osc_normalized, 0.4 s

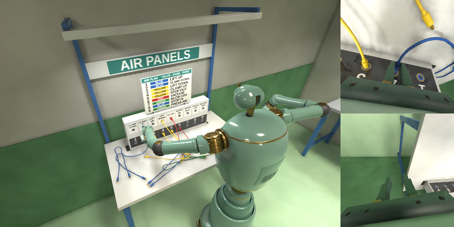R 327 -496 208, 41 12 -91, -26 97 1, 31. L 608 479 84, 45 0 -89, 0 100 0, 14. Base. Camera -469 731 1079, 76 -34 -55, -43 -90 -4

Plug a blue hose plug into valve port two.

[0.000, 0.000, 0.000, 0.000, 0.000, 0.000, 0.43, 0.089, -0.002, -0.005, 0.000, 0.000, 0.000, 0.99, 0.000, 0.000, 0.000]
